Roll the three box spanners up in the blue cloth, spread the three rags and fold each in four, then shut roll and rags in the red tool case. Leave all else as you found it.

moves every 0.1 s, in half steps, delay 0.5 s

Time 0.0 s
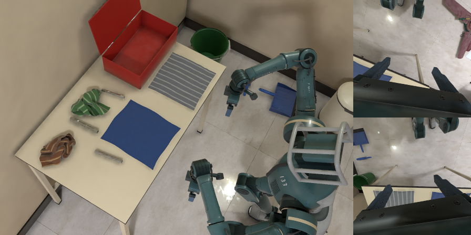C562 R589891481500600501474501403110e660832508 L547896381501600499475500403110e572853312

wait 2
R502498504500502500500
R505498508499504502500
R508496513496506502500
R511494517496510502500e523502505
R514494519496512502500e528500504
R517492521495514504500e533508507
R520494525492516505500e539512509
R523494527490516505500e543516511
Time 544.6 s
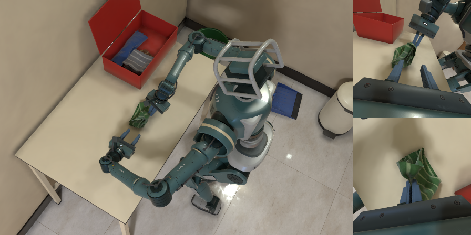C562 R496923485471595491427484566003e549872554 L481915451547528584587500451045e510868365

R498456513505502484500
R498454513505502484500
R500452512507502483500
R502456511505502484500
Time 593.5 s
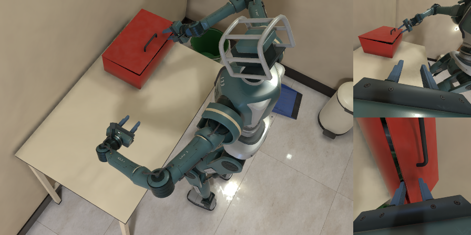C562 R514903592436567537441426533033e613841599 L481883451547528584587500451045e511836365

R501506498490498482500
R502506497490498482503
R501506498490498482500
R504508498490498482505
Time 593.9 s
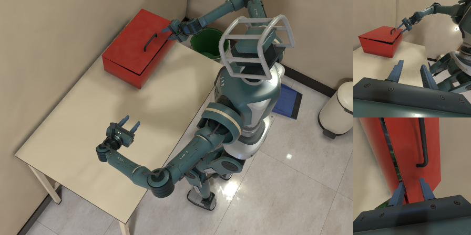C562 R513903592440573534436431535039e611839599 L481883451547528584587500451045e511836365

R504508498492498480500
R505510496490498479503
R507508497490498479500
R507510497492496480500
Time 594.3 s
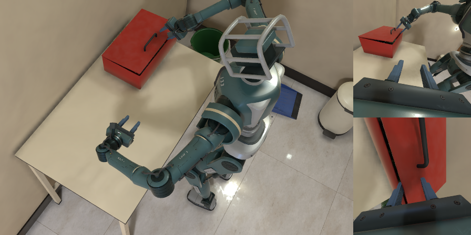C562 R512903593449581529430441540045e607836598 L481883451547528584587500451045e511836365

R508508495494496484500
R510508495
hold
R512510493
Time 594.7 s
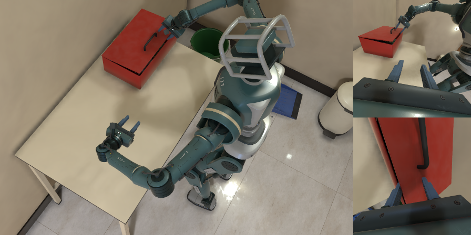C562 R511904593457587524424451544051e603835598 L481883451547528584587500451045e511836365

R514510493
R500500500500500500500
hold
hold
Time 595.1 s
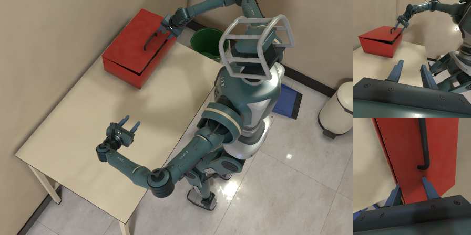C562 R510904593462590522422456545051e601834597 L481883451547528584587500451045e511836365

hold
hold
hold
hold
R503496499499496497500
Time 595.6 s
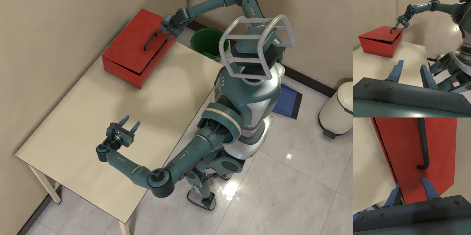C562 R510904593460589522424454546052e601834597 L481883451547528584587500451045e511836365

R503494499501494496500
R504494501
R506496499
R508496498499498494500
R508498498
R500498500500500500500
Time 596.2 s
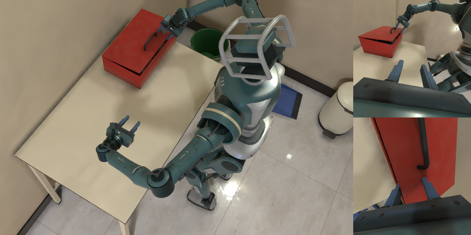C562 R510904593461589522423455545052e601834597 L481883451547528584587500451045e511836365

R496498502
hold
hold
R496496502500498500500
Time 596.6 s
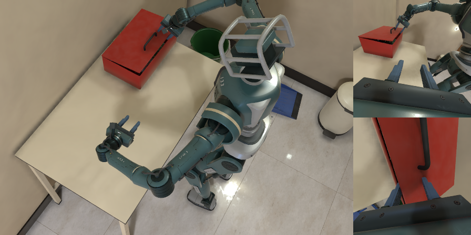C562 R511904593461590522422456544051e601834597 L481883451547528584587500451045e511836365

hold
R496496502500500500500
R499496502
R500496500500500500500
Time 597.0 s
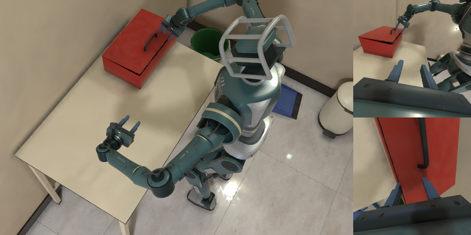C562 R511904593462590522422456544052e602834597 L481883451547528584587500451045e511836365

R500498500
hold
R503500499
hold
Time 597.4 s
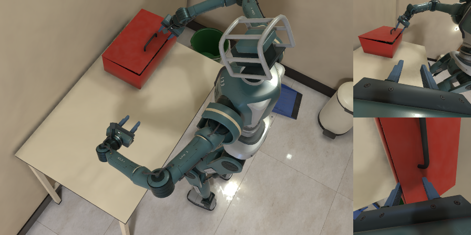C562 R511904593462590521421457544052e602834597 L481883451547528584587500451045e511836365

R503500499
R503500499
R503500499
R501500498
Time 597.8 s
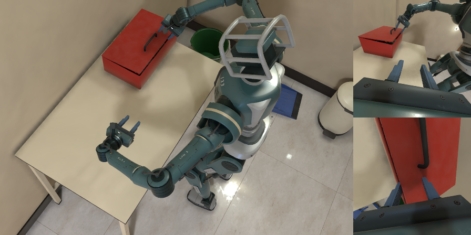C562 R512904593463590521421457544052e602834597 L481883451547528584587500451045e511836365

R501500498
R502500497
R504500498
R504500498
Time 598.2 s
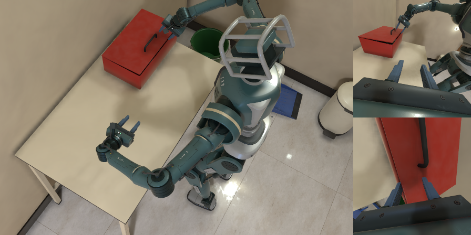C562 R512904593462590521421457544052e602834597 L481883451547528584587500451045e511836365

R506500499
R504500498
hold
hold
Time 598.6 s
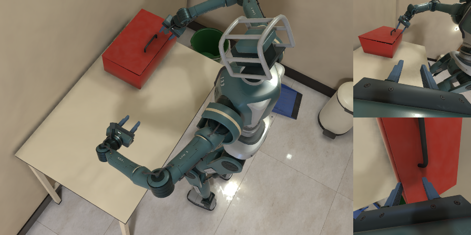C562 R513904592463590521421457544052e603834598 L481883451547528584587500451045e511836365

R503498499500500500505
R508488495
R512478493498500499504
R514474493
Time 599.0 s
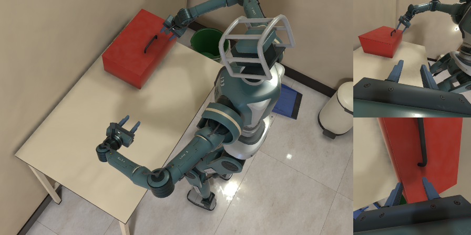C562 R514904592462590521421457544052e603834598 L481883451547528584587500451045e511836365

R515472491501500498505
R520470487499502497500
R526470481498502496505
R531470478498500496500
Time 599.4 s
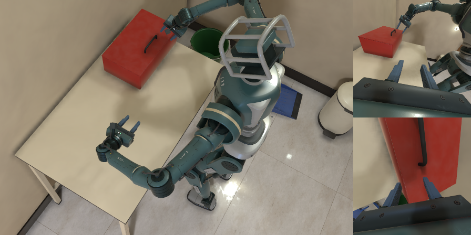C562 R515902591462590521421457544060e604834598 L481883451547528584587500451045e511836365

R536470471496500495505
R540470469497500493500
R544468466497500493505
R545468465497500493500
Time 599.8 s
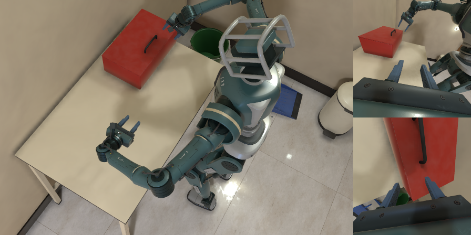C562 R519896588464591520421459545070e608831598 L481883451547528584587500451045e511836365

R545470465495500492505e522482500
R544470466495500492500
R540472469497500493500
R525484480
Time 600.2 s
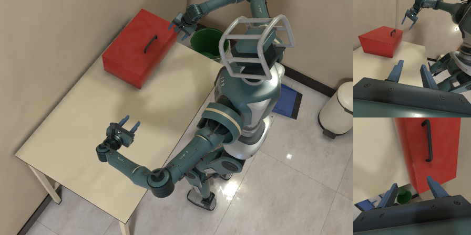C562 R527889582467593518419463546080e613829599 L481883451547528584587500451045e511836365

hold
R500500500
hold
hold
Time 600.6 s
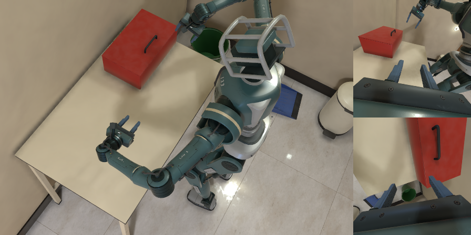C562 R537882574472595516417468547085e618826599 L481883451547528584587500451045e511836365

hold
hold
hold
hold
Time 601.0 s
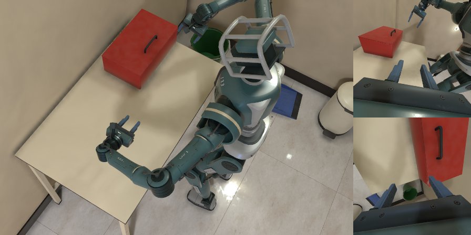C562 R539881572473595515417469547085e619825599 L481883451547528584587500451045e511836365

hold
hold
hold
hold
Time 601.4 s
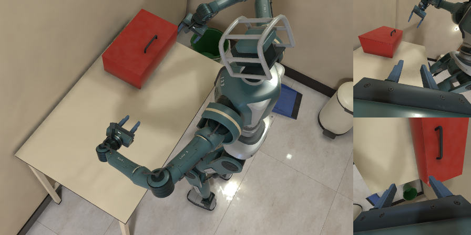C562 R539881572473595515417469547085e619825599 L481883451547528584587500451045e511836365

hold
hold
hold
hold
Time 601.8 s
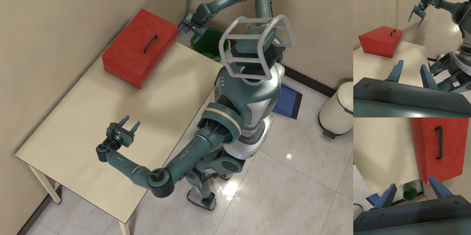C562 R539881572473595515417469547085e619825599 L481883451547528584587500451045e511836365

done
